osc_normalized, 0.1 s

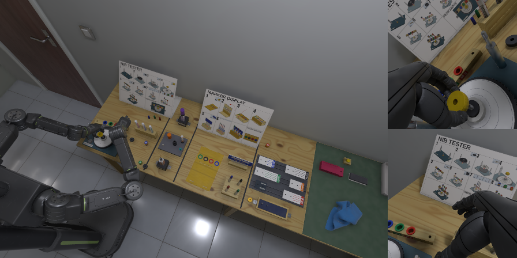R 571 -158 220, 0 47 -88, 100 -1 0, 81, tips 13 -10 103, 18 89 104, 3 90 105, -11 90 102, -24 88 86. L 513 -5 96, 0 0 -100, -99 14 0, 26, tips 12 -18 104, 20 -56 105, 5 -56 105, -9 -36 47, -18 -35 43. Base. Camera 165 -775 1382, 41 16 -90, 36 -93 0

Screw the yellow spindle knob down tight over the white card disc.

[0.000, 0.000, 0.000, 0.000, 0.000, 0.000, -1.00, 0.000, 0.000, 0.000, 0.000, 0.000, 0.000, 0.000, 0.000, 0.000, 0.000, 0.000, 0.000, 0.000, 0.000, 0.000, 0.002, 0.001, -0.013, 0.000, 0.000, 0.000, 0.73, 0.000, 0.000, 0.000, 0.000, 0.000, 0.000, 0.000, 0.006, -0.003, 0.000, 0.000, 0.000, 0.000, 0.000, 0.000, 0.000, 0.000, 0.000]
